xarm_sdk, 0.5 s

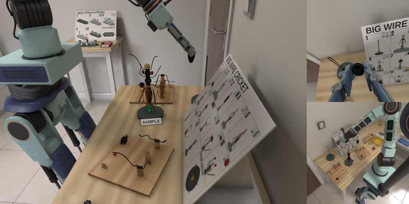R 561 34 276, 64 7 -77, 10 -99 0, 26. Base. Camera 532 -727 489, -12 86 -49, 99 12 -5
arm.set_servo_cartesian([561.1, 34.2, 275.9, -179.9, -40.1, 5.7])
arm.set_gripper_position(159)
base.move(0.0, 0.0, 0.0)

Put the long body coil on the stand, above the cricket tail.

arm.set_servo_cartesian([586.0, 98.5, 281.9, -179.7, -40.2, 15.7])
arm.set_gripper_position(0)
